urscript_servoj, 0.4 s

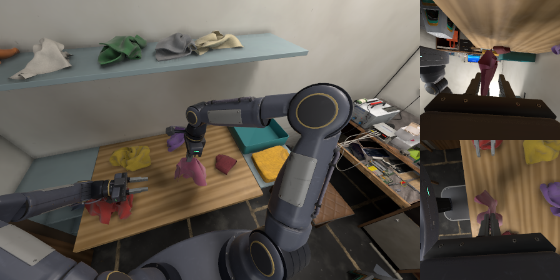R joints -6 28 21 100 -17 57 125, 437 -42 1054, 0 26 -97, 100 0 0, 2. L joints 40 51 15 97 38 68 37, 438 167 937, -1 -97 -26, 100 0 -1, 39. Torso joints 559. Base. Camera 50 -21 1573, 65 -19 -73, -28 -96 0
servoj([-0.1064, 0.4927, 0.3632, 1.7382, -0.3004, 0.9957, 2.1763]) # right
rq_move(251) # right
servoj([0.6972, 0.8969, 0.2701, 1.6852, 0.6576, 1.1922, 0.6513]) # left
rq_move(164) # left
set_torso([0.559])
set_base([0.000, 0.000, 0.0000])

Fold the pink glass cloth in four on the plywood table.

servoj([-0.1101, 0.4912, 0.3578, 1.7385, -0.3000, 0.9924, 2.1922]) # right
rq_move(253) # right
servoj([0.6988, 0.8946, 0.2765, 1.6993, 0.6715, 1.1729, 0.6433]) # left
set_base([0.000, 0.000, -0.0002])
